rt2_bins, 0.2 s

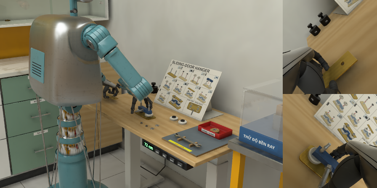R 398 -110 38, 0 -1 -100, 100 -8 0, 96, tips 15 -10 124, 21 104 125, 4 103 126. L 406 231 18, 0 -1 -100, -100 1 0, 17, tips 17 -25 107, 17 -68 108, 6 -45 63. Base. Camera -743 -1645 749, 57 76 -31, 80 -60 0

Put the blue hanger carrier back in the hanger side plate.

0 128 128 148 128 128 128 0 128 128 128 128 128 128 128 128 128 128 128 128 128 128 128 251 128 128 128 128 128 128 128 128 128 128 128 128
